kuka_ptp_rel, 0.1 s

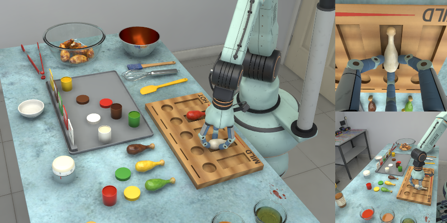R joints -38 1 129 -9 43 -16, 250 204 41, -1 0 -100, 49 87 0, 32, tips 0 -24 146, 20 12 147, -21 12 146. Torso joints 216. Base. Camera 822 978 871, -36 -71 -61, -91 41 7

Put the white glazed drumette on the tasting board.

GRIP(36.3)
SET_thumb({thumb_x 0.0, thumb_y -2.1, thumb_z 0.0})
SET_index({index_x 2.2, index_y 1.2, index_z 0.2})
SET_middle({middle_x -2.4, middle_y 1.0, middle_z 0.0})
